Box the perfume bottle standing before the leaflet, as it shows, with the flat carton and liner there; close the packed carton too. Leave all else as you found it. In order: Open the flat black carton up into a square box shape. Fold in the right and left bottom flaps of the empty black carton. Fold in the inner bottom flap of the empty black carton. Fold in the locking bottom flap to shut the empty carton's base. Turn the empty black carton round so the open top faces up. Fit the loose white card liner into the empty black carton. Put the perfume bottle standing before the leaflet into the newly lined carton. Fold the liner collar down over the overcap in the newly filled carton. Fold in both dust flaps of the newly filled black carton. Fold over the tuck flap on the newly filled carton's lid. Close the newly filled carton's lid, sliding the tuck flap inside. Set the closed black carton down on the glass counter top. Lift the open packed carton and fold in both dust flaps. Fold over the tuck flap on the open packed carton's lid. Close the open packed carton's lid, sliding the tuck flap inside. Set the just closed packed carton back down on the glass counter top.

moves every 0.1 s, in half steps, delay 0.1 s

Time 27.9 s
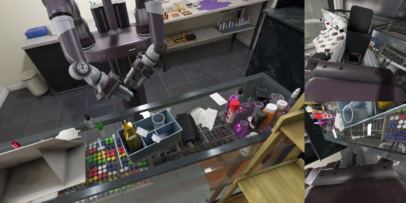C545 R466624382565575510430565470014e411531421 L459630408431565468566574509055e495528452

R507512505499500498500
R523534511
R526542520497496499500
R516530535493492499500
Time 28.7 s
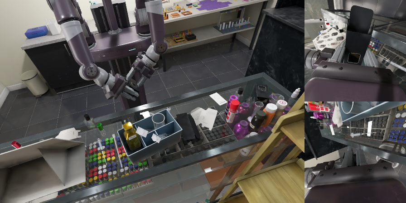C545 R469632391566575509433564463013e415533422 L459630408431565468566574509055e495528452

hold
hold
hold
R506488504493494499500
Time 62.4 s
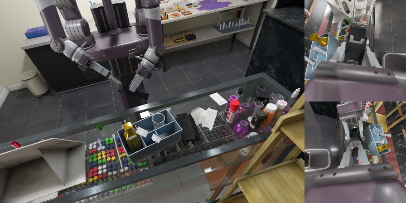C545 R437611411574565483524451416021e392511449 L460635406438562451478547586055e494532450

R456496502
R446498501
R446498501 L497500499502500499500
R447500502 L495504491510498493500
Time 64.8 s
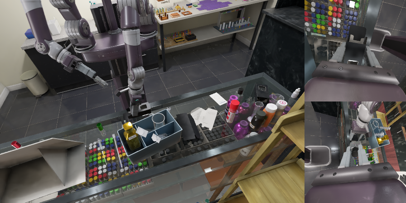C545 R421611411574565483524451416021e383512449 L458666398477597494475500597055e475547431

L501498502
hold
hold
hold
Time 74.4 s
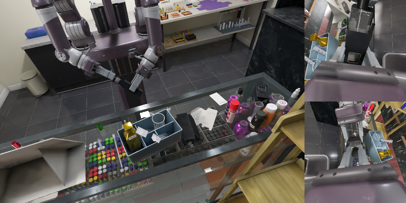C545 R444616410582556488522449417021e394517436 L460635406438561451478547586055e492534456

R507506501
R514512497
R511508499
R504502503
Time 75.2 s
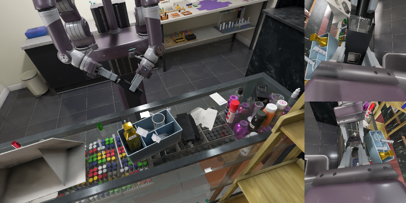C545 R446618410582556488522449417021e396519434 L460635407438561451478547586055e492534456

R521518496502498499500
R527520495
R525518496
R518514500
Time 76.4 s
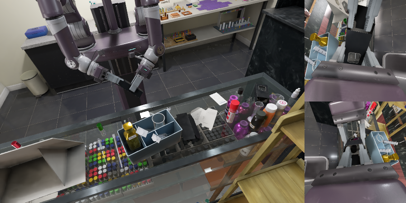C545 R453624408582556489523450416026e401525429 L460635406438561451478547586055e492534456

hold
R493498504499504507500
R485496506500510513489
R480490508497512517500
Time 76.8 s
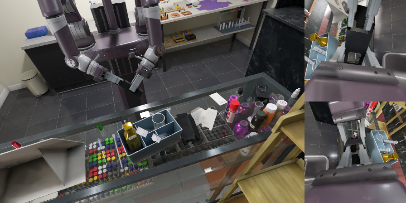C545 R451623408579559486522451416015e401522431 L460635406438561451478547586055e492534456

R478488509497510515500
R485492506498504510500
R494496501500502504500
hold
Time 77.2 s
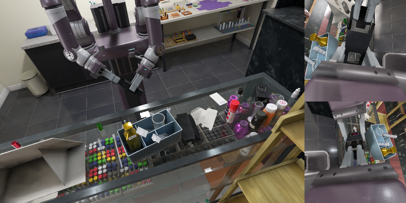C545 R448622409574565482522451415015e401518436 L460635407438561451478547586055e492534456

R501500502
hold
hold
R495506498
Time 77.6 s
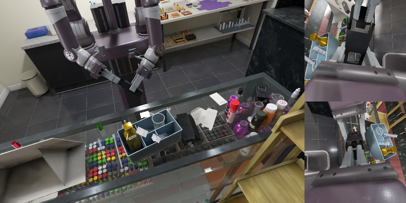C545 R448622409574565482522452415015e401518436 L460635406438561451478547586055e492534456

R492512493
R504506498
R517496507499500503500
R523494511497504508500
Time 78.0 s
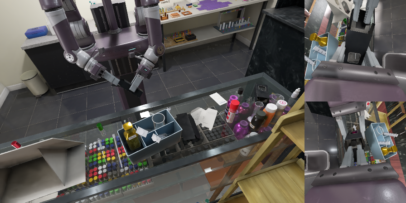C545 R449623408573565482522452415015e401519435 L460636406439562451478547586055e492534456

R522500509496506513500
R519512502497508515500
R513518495497508515500
R496502500498502505500
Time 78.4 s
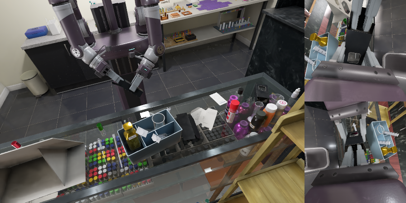C545 R453625408566572476522451416015e407518439 L460635407438561451478547586055e492534456

R480482506502496495500
R473474509504494487500
R476476510503492485500
R485486510503494489500
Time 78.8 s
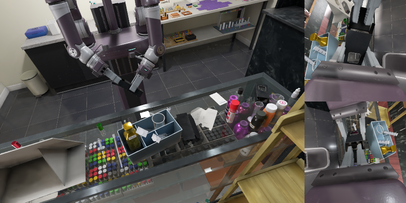C545 R448621409571568480522451416015e401516439 L460635407438561451478547586055e492534456

hold
hold
hold
hold
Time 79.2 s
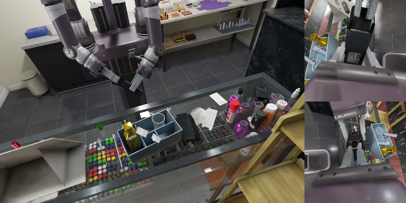C545 R448621410572566481522452415015e401517439 L460635406438561451478547586055e492534456

L499498503
R498498501500500500540
R498498501500500500540
R501498502498500501540
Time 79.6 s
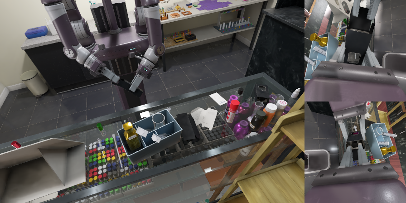C545 R448621410572567482522452415051e400517439 L460635407438561451478547586055e492534456

R501498502497500499522
hold
hold
R504502503
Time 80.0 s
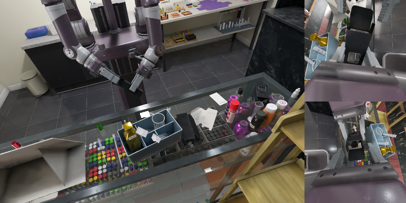C545 R448621410573566481522451416073e400517439 L460635406438561451478547586055e492534456

R515512499502498499500
R526520493501498497500
R521516496
R509506500499500498460
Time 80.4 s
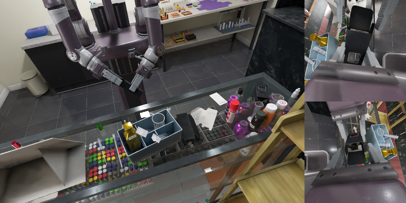C545 R452624408574565482523451416073e403520435 L460636406438561451478547586055e492534456

R499498503500500500460
R497498504500500500460
R499498503500500500490
R501498502500500500492
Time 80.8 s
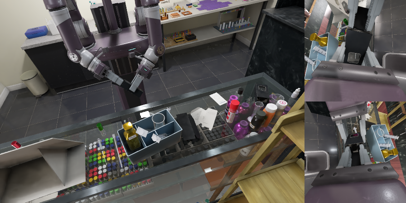C545 R452624409574565482522451416027e403520435 L460635407438561451478547586055e492534456

hold
R501500502
R503504501
R505506502499502503500
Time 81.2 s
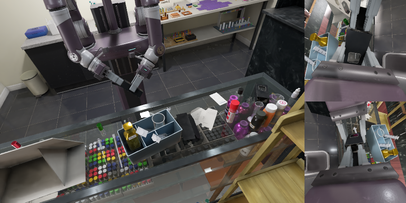C545 R452624408574565482523451416020e404520435 L460635406438561451478547586055e492534456

R505506502
R501500502
R494490505
R483476511
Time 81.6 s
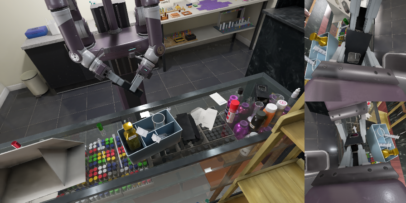C545 R452624408573566481522451415020e404520435 L460636406438561451478547586055e492534456

R459456517502498495500
R446446517506498490500 L499498503503498501500
R459458503519510488500 L499498503512488510500
R480478483533526490513 L499498503524474521500
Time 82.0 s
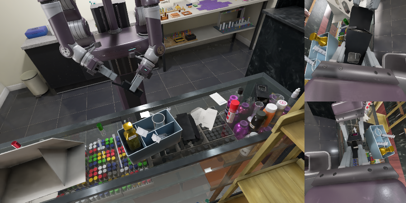C545 R444616410576563483518455412020e396514441 L460635407438561451474543586055e493534456

R492492459551542490500 L501498502539460532500
R494498445562552486500 L503498501547452539500
R493502434567558486500 L500498500551450542500
R494508427569558485500 L498498501551450542500
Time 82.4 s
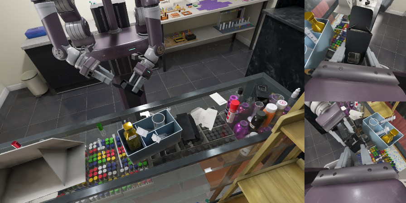C545 R442615399576563484483495402033e395516435 L460635406438561451441505580055e493533454

R500514426569558485500 L499498503551448542500
R506520427567560486500 L499498503551448543500
R517526433567560486500 L500498504553448542500
R529530442563556488500 L502498504550450540500
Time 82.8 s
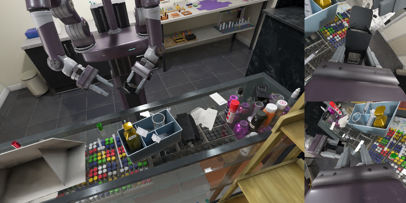C545 R444619384576563485449544426033e396523425 L460635406438561451422459547055e493533451

R536530461545540491500 L502498504541458533500
R535524480524524494500 L499498503531470525500
R522514495510512497500 L499498503516484514500
hold
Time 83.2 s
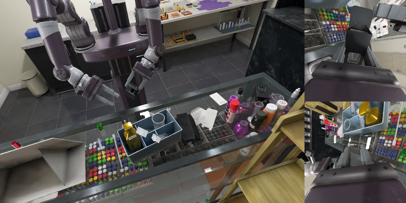C545 R450625378576564484439561450033e400528420 L460636406439562451424437516055e493532450

hold
hold
L499498503500500500500
hold
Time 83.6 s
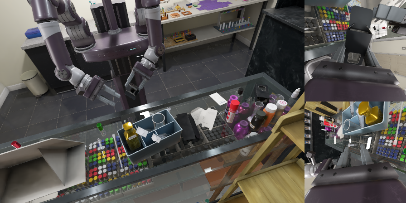C545 R450625378576563484438561450033e400528420 L460635406439562451424437516055e494532450

R521512496
R554532491497498499500
R575530497
R581512510
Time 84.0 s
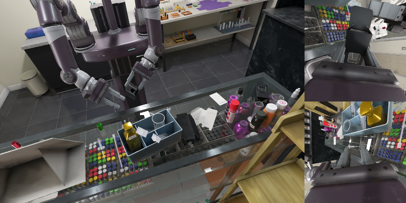C545 R459630377576563484439561449033e406533418 L460636406439562451424437516055e494532450

R567488522
R544474529
R524474528497498499500
R511486526496496500500
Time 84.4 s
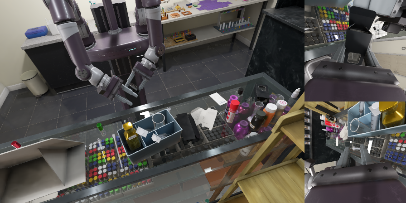C545 R470626382576563484439560448033e413530422 L460635407439562451424437516055e494532450

R504498521494494501500
R499502516492492502500
R499502512492494502500
hold
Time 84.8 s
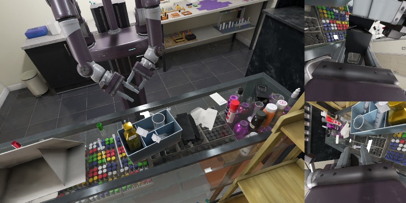C545 R470626385576563484441557443033e413530423 L460636406439562451424437516055e494532450

hold
hold
hold
R499500512499498498500
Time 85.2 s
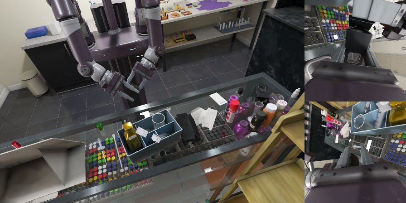C545 R470626385576563484441556442033e413529423 L460636407439562451424437516055e494532450

R497502520
R497504524497496499500
R496506522496496500500
R494508519494494501500
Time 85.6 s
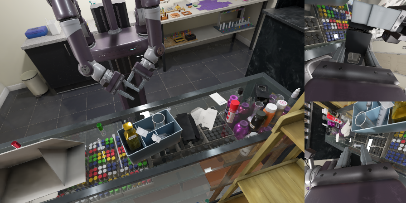C545 R470627388577562484443556440034e414529424 L459636407438563452424437516055e493532450

R496506518492492502500
R516482519492492502500
R535458520
R528466515506504499500
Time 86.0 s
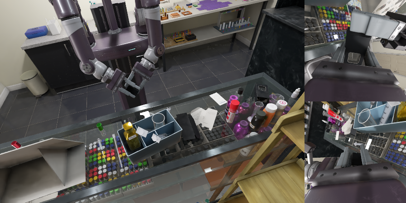C545 R474624392577562484445552435033e415526428 L460636406439562451424437516055e494532450

R506490508514512497500
R496504500513510498500
R495502498
hold
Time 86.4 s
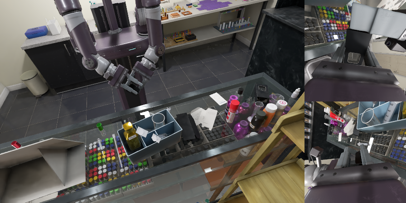C545 R474623392577563485441558443033e416526428 L460635407439562451424437516055e494532450

R499498503499500498482
hold
R500498504
hold
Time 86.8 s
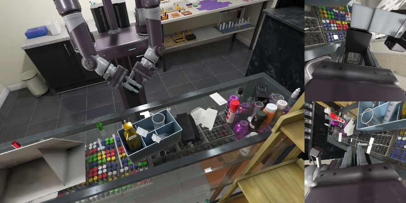C545 R475623392577562484442558443015e416526428 L460635407439562451424437516055e494532450

hold
R496500500496498502500
R495500498495496503500
hold
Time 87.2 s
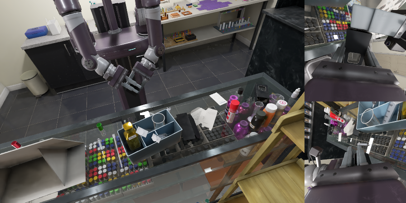C545 R474623392577562484442556441015e416526428 L460636406439562451424437516055e494532450

R498500501497498499500
hold
R499498503500500500500
hold
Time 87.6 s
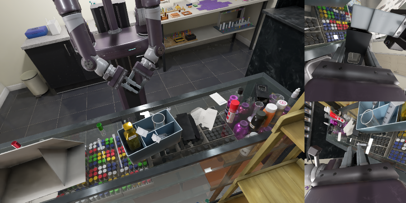C545 R474624392577562484443556440015e415526428 L460635407439562451424437516055e494532450

R499498503
hold
hold
R500498500475480504500
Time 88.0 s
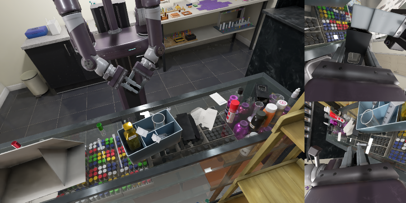C545 R474623392577562484443556440015e415526428 L460635407439562451424437516055e494532450

R499498498453460509500
R496502500452460511500
R493508504468474507500
R490510507502502499500
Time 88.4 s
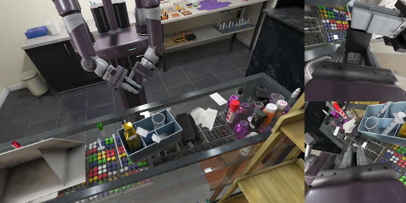C545 R473624391577562484457531415015e415527427 L460636407439562451424437516055e494532450

R490508507534528492500
R496502506543536492500
R503496505537530492500
R504494507529524494500
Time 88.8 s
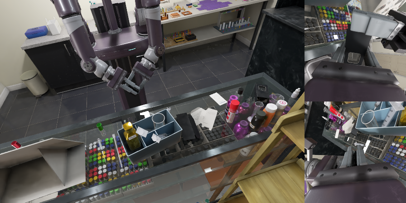C545 R473625392577562484445552435015e415527427 L460636406439562451424437516055e494532450

R503496510524520494500
R501498511518514495500
R498500510512508496500
R498502505504504500500
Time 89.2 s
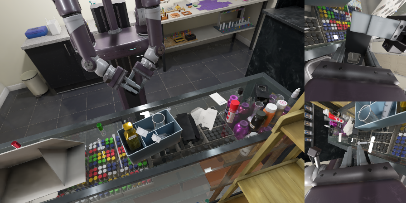C545 R473625394577562485440562449015e415527427 L460636407439562451424437516055e494532450

hold
R499500503500500500500
hold
hold
